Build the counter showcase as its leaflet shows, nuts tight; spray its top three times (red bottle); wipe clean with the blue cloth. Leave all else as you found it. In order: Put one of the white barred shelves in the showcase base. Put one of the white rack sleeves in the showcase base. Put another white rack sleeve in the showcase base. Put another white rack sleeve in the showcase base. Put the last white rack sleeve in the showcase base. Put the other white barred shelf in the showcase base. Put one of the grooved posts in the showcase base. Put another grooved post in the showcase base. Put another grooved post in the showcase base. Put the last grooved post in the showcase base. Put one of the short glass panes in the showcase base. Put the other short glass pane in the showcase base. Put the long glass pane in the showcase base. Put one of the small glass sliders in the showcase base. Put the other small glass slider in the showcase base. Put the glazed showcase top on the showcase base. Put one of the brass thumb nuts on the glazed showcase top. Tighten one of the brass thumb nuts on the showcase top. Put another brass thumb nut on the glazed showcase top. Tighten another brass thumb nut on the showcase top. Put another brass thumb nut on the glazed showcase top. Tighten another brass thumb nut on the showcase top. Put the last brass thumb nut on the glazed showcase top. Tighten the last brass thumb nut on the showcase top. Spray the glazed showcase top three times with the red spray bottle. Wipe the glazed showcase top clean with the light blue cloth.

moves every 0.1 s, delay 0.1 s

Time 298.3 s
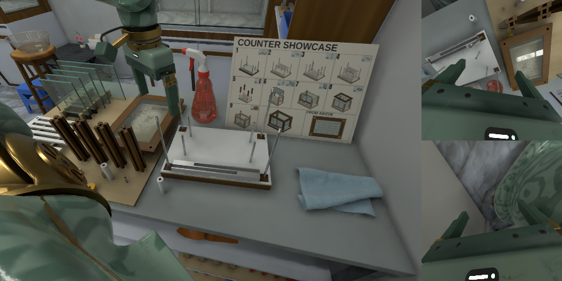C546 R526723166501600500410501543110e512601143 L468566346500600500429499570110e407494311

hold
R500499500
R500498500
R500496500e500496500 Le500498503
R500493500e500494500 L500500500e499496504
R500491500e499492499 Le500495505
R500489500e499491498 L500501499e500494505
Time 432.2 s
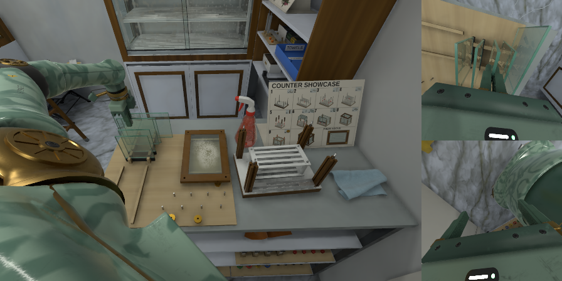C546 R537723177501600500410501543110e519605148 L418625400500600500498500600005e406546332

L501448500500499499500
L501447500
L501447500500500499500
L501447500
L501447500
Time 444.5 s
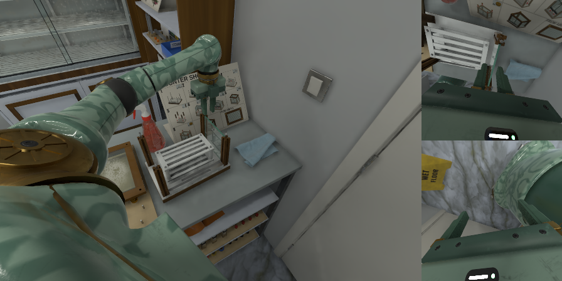C546 R537723177501600500410501543110e520604149 L497607394500600501585499552022e444563347

B463513500
B458516500
B455517500
B454517500
B454517500
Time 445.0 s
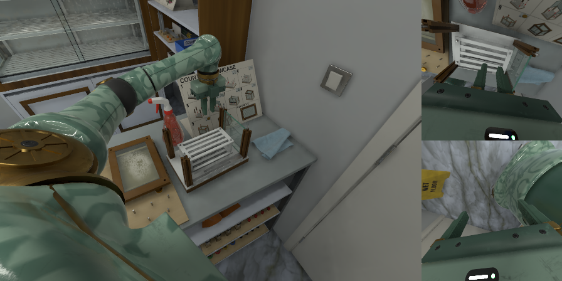C546 R537723177501600500410501543110e522605150 L498607394501600501585499552022e446563348

B455517499
B458516499
B464513500
B470511500
B477509500
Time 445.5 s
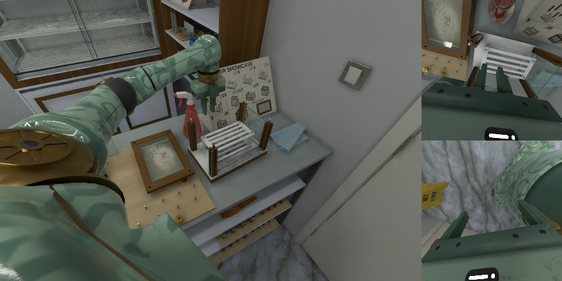C546 R538723178501600500410501543110e521605150 L498607394501600501585499552022e446563348

B485506500
hold
hold
hold
hold
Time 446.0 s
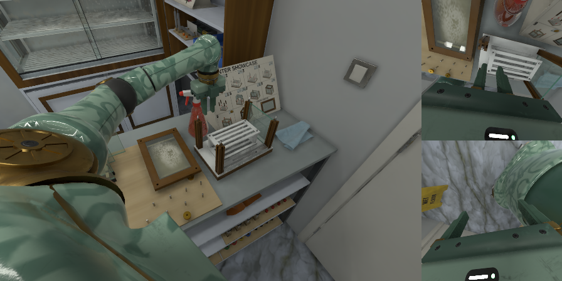C546 R537723177501600500410501543110e519604148 L498607394501600501585499552022e443563346

hold
hold
hold
hold
Le497493501
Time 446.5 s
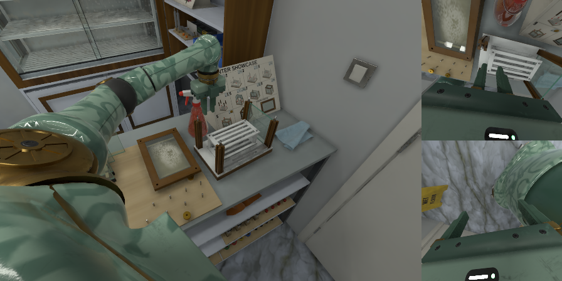C546 R537723177501600500410501543110e519605148 L498607394501600501585499552022e443563346

Le496486503
Le495484503
L500499500e496484503
Le496484502
L499499500e497484502
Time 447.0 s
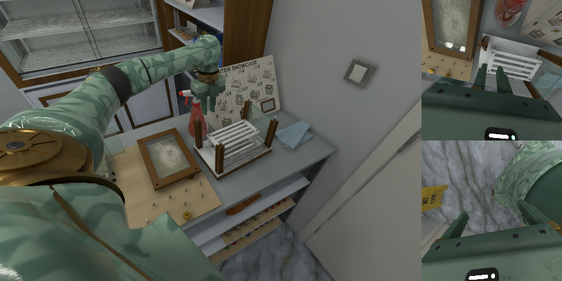C546 R537723177501600500410501543110e519605148 L498607394500600501586499552022e441556348

Le498484502
L500499501e500486502
Le500491501
hold
hold
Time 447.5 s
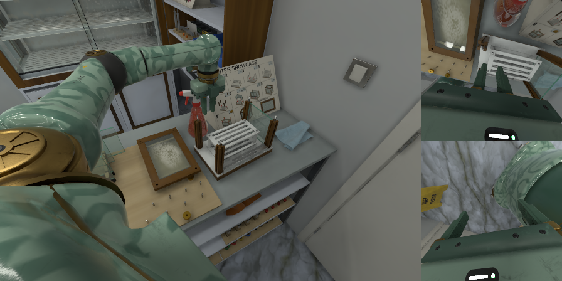C546 R537723177501600500410501543110e519605148 L498607394501600501586499552022e441549349

L497500499500497500500
L487501498500485500500
L477501496500473500500
L470501494500465500500
L467501494500461500500
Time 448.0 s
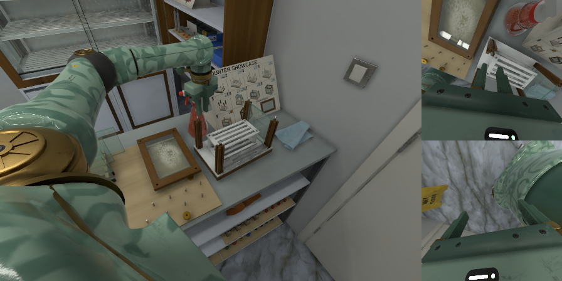C546 R537723177501600500410501543110e519604148 L491608393501600501567499574022e435548348

L466501494500460500500
L466501494500459500500
L466502494500459500500
L466502494499460500500
L466501495499460500500
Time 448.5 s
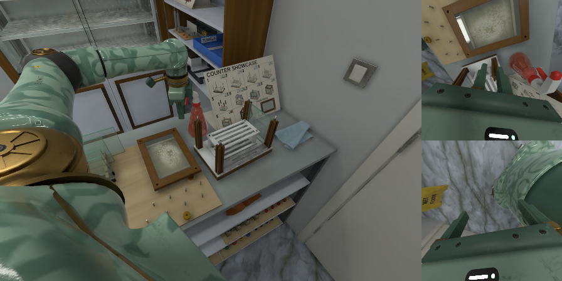C546 R537723177501600500410501543110e519604149 L472609390500600502495498600022e420545342

L467501495500459500500
L466502494500459500500
L466502494499460500500
L467501494499460500500
L467501494500460500500
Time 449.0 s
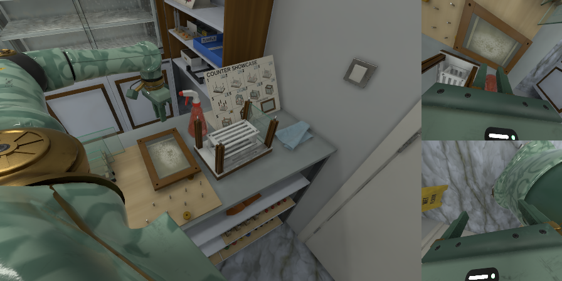C546 R537723177501600500410501543110e519605149 L451610387500600500421500562022e405542332

L466501494500460500500
L466501494500460500500
L466501494500460500500
L466501494500460501500e486498485
L467501494500459500500e486499484
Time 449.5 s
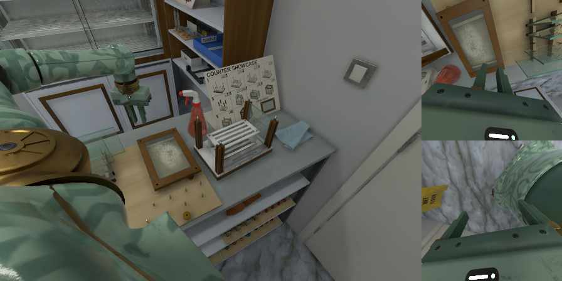C546 R537723177501600500410501543110e519604148 L432610384499600500401499489022e396539323

L467501494500459500500
L466502495500460500500
L466502495500460500500
L466501494500460500500
L467501494500460500500e492496487
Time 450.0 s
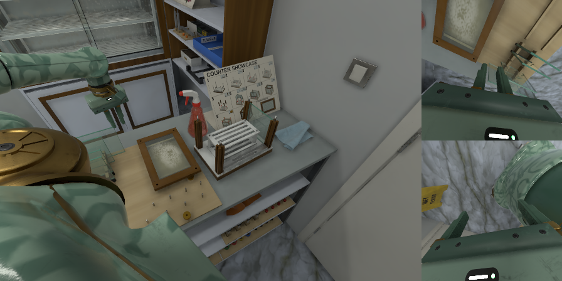C546 R537723177501600500410501543110e519605149 L415612381500600500432500427022e391537317

L466501494500460501500e493497488
L466501494500460501500e494496489
L466501494500460500500
L467502495501460500500
L467505495501461501500
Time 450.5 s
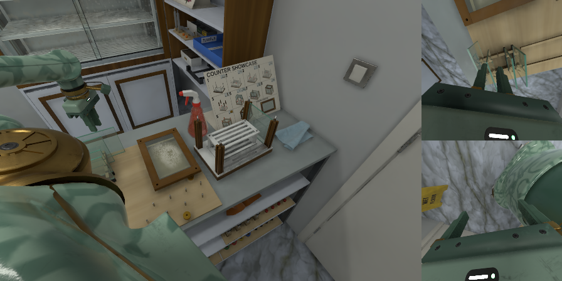C546 R537723177501600500410501543110e519605149 L397613379500600500503500400022e388535311

L469509495500464501500
L481516496500477500500
L493520498500491500500
L498513500
hold
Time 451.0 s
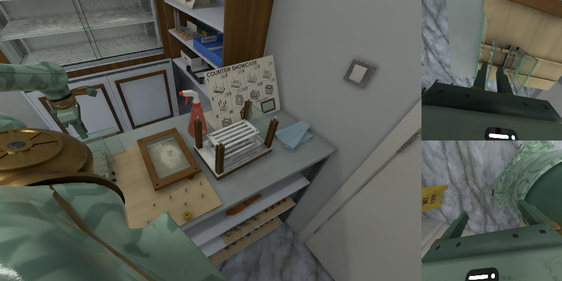C546 R537723177501600500410501543110e519605148 L386621377501600499547499412022e388534312

hold
hold
hold
hold
L500509499e500506501
L500519499501500500500
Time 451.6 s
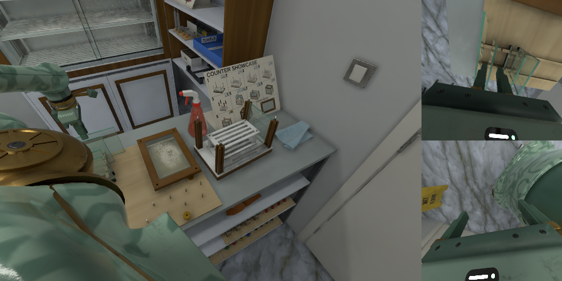C546 R537723177501600500410501543110e519605149 L386621377500600500546500411022e388534312

L500524500
L499525500
L500520500
L500512499
L500505499
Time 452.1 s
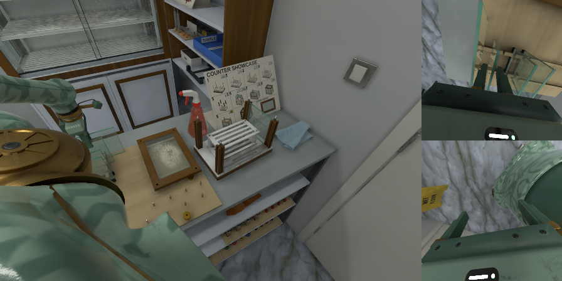C546 R537723177501600500410501543110e519604148 L386633377501600500546500411022e391539316

hold
L500500500
L500500500500500500478
hold
hold
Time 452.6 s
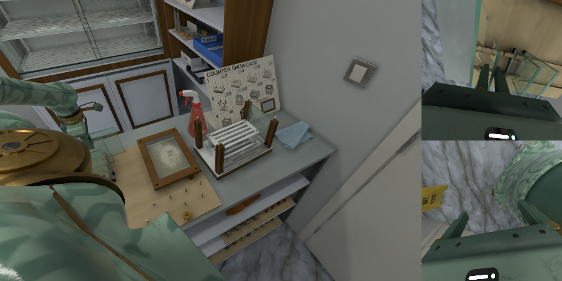C546 R537723177501600500410501543110e519604148 L386634377501600500546500411005e391539316

hold
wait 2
L501488500
L501475500
L500464499
L500455499e491489485
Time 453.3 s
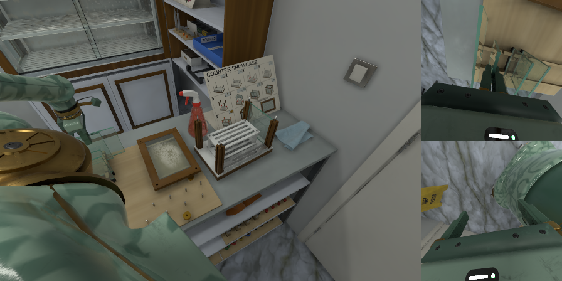C546 R537723177501600500410501543110e519604148 L386627376501600500546500411005e390537314

L501449500e492487483
L503447500500501499500e494487486
L509448501499509499500e497488490
L517452503499519500500e499492494
L527464504500529500500
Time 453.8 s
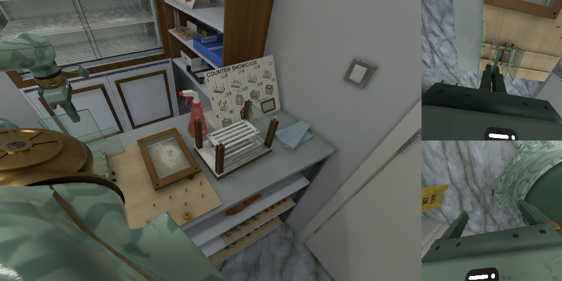C546 R537723177501600500410501543110e519605149 L389597377500600500533500406005e386529306

L534476504500536499500
L536486505499539499500
L536492505499540500500
L536493505500540500500e504509510
L536493504500539499500e505511512
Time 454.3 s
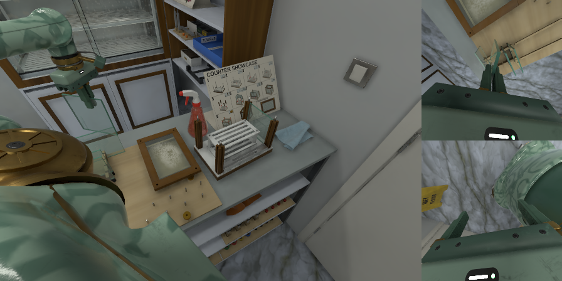C546 R537723177501600500410501543110e519604148 L406590379500600500468500405005e387530309

L535493504500539500500e507509514
L535494504500539500500e509509517
L536494505500540500500
L535493505500540500500
L535493504500539500500
